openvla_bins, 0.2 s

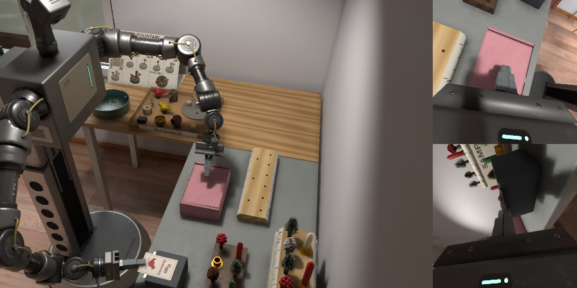R -247 397 1284, 97 -3 24, -14 72 67, 0. L -38 114 1528, -13 99 8, -99 -13 5, 0. Base. Camera 1229, 2 -75 -66

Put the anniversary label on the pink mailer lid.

128 128 128 128 128 128 0 140 118 134 129 135 128 0 128 128 128
